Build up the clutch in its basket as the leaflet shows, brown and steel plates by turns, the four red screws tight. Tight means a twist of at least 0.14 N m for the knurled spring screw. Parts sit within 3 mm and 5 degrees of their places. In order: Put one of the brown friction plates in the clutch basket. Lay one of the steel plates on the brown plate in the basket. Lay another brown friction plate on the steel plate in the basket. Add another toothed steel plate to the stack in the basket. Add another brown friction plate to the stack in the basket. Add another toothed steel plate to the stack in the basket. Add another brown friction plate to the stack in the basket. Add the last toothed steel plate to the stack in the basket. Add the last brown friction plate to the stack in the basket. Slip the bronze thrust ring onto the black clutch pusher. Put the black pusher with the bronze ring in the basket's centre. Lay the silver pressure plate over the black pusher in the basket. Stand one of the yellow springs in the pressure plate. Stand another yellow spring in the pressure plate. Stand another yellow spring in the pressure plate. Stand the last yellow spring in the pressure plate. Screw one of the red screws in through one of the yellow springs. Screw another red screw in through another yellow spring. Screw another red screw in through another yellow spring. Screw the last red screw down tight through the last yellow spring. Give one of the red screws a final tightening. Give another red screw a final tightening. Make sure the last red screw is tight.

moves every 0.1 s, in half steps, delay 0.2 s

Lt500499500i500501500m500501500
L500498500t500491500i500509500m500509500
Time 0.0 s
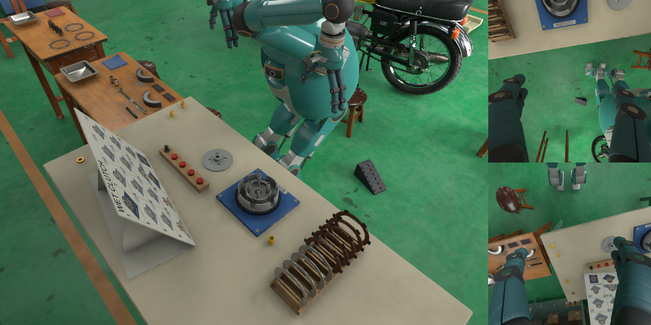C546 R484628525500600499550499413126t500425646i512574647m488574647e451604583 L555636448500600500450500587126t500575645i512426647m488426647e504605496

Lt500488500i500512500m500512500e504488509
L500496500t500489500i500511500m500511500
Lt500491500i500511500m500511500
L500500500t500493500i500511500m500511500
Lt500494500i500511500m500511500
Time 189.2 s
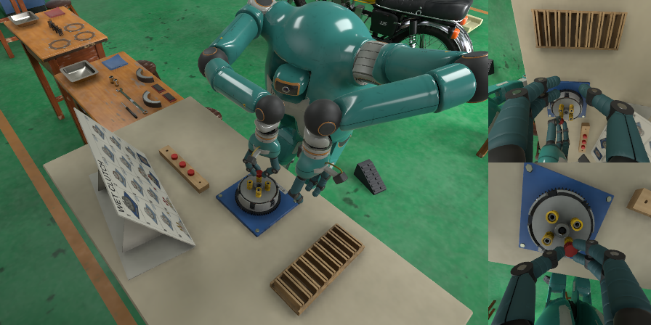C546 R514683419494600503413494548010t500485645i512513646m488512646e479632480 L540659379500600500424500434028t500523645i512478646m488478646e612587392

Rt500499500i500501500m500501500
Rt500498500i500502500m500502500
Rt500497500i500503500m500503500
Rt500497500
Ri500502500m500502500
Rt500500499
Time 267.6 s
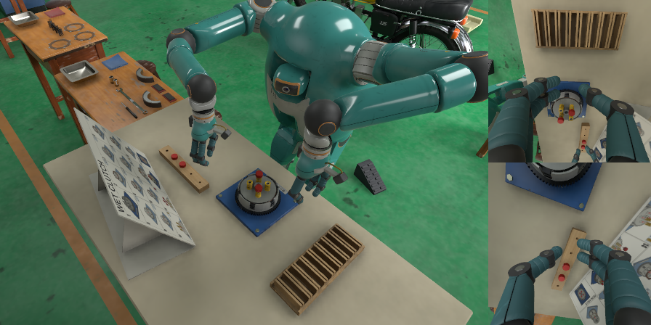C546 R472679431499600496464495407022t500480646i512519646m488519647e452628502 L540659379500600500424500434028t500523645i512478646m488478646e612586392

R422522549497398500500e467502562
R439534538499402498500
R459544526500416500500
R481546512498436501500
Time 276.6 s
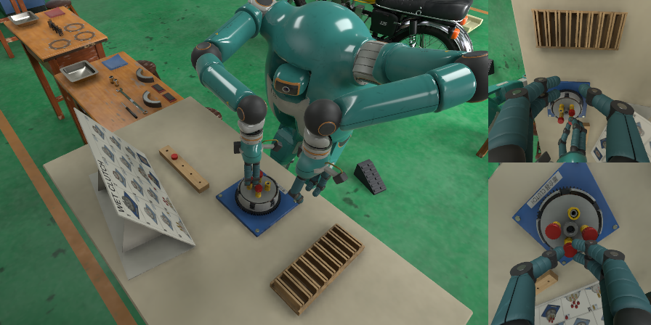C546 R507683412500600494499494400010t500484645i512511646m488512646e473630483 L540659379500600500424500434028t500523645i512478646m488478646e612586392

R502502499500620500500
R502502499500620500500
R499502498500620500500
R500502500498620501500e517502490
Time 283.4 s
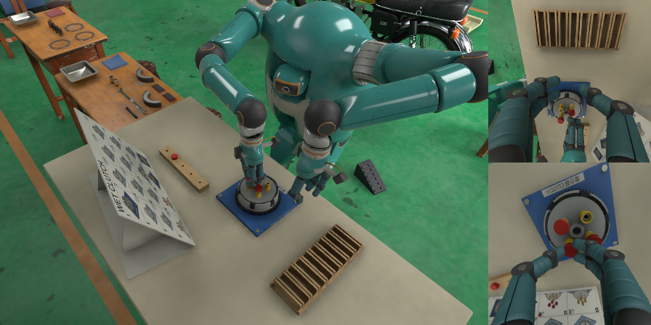C546 R507683413500600500531500405010t500485645i512512646m488513646e477629481 L540659379500600500424500434028t500523645i512478646m488478646e612587392

R502498499498620501500
R502498499498620501500
R500498497500620500500
R499498498500620500500e503502498
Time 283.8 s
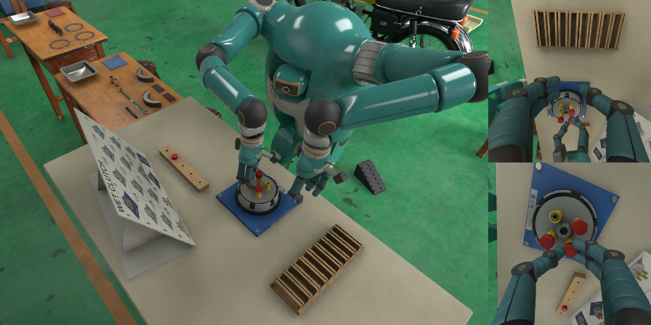C546 R507683412500600500446500416010t500485645i512512646m488513646e477630481 L540659379500600500424500434028t500523645i512478646m488478646e612586392

R499498498500622500500
R499498498500620500500
R500498500500620500500
R500498500500612503500e502502499
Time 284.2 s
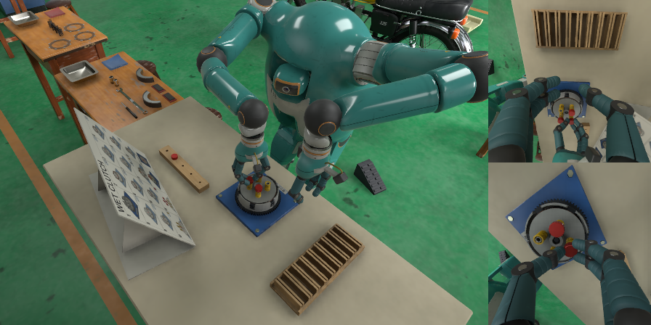C546 R507683412500600500401500488010t500485645i512512646m488513646e478632481 L540659379500600500424500434028t500523645i512478646m488478646e612586392

R500498500500572500500
R500498500500526500500
hold
hold
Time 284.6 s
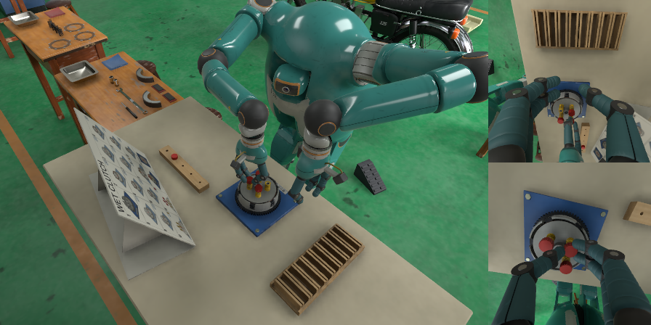C546 R507683412500600500419500558010t500485645i512512646m488513646e478633480 L540659379500600501424500434028t500523645i512478646m488478646e612587392

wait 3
R501496502
hold
hold
R501492502t500511496i500492497m500492497
R500490500t500499500i500499500m500499500
R500488500t500499500i500501500m500501500
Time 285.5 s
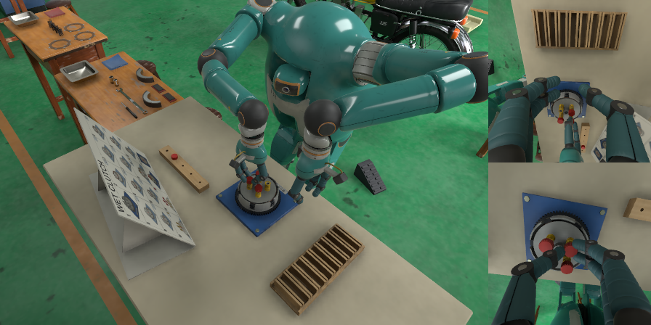C546 R507683412500600500420500560010t500485645i512512646m488513646e478633480 L540659379500600501424500434028t500523645i512478646m488478646e612587392

R501486502500492500500t500498500i500503500m500503500
R501494502500452500500t500497499i500504499m500504499
R498502501500408500500t500497500i500506500m500505500
R498502501502386499500t500497500
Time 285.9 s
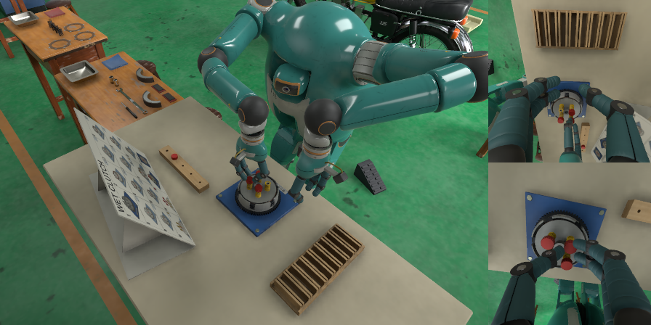C546 R507681412500600500416500554014t500483645i512514647m488515646e478632480 L540659379500600500424500434028t500523645i512478646m488478646e612586392

R498500501502380499500
R500500500500380500500e496488501
R500500500500380500500m500501500
R498500501502380499500
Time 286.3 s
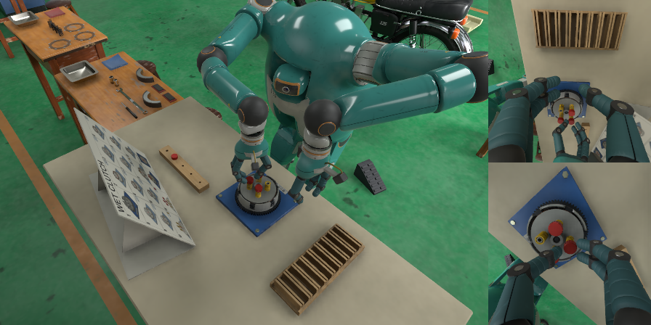C546 R507681412500600500403500474021t500480645i512519647m488518646e478631480 L540659379500600500424500434028t500523645i512478646m488478646e612587392

R498500501502382499500
R498500501500382500500
R500500500500380500500e498488501
R500500500502380499500
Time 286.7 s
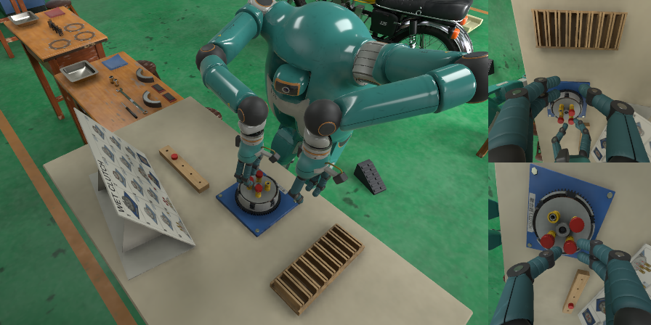C546 R507681412500600500458500409022t500480645i512519647m488519646e477630481 L540659379500600500424500434028t500523645i512478646m488478646e612587392

R500498500502380499500
R500502500502380499500
R497500500500380500500
R499498498500380500500
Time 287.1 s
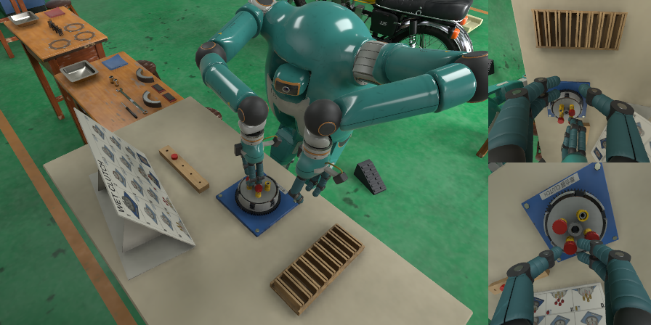C546 R507681413500600500544500410022t500480645i512519647m488519646e477628481 L540659379500600501424500434028t500523645i512478646m488478646e612586392

R500498500502380499500e500490500
R500500500502380499500
R499500498500380500500
R499502498500380500500
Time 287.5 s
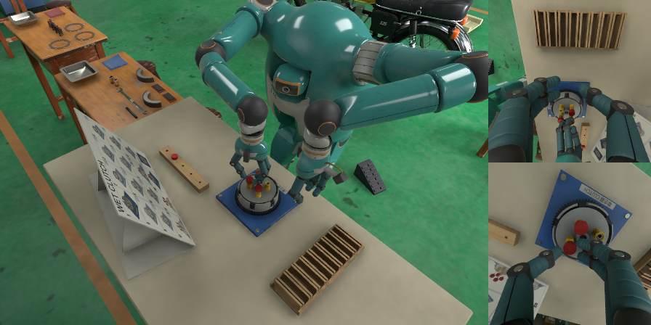C546 R507681412500600500597500477022t500480645i512519647m488519646e477627481 L540659379500600500424500434028t500523645i512478646m488478646e612586392

R500500500502380499500
R500502500502380499500e500492500
R502504499500380500500
R500506500500380500500
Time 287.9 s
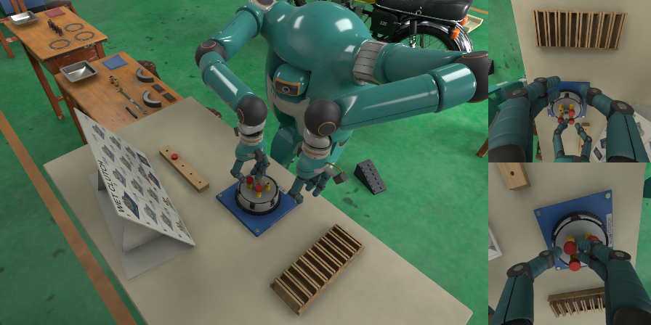C546 R506681412500600500580500561022t500480645i512519647m488519646e477627481 L540659379500600500424500434028t500523645i512478646m488478646e612586392

R502508499502388499500
R500506500502430499500
R500504500500474500500m500502501
hold
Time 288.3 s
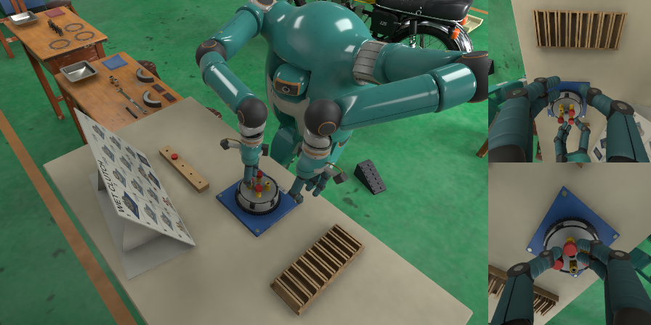C546 R507682412500600500510500599022t500480645i512519647m488518646e477627480 L540659379500600500424500434028t500523645i512478646m488478646e612586392

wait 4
R500502500
hold
hold
hold
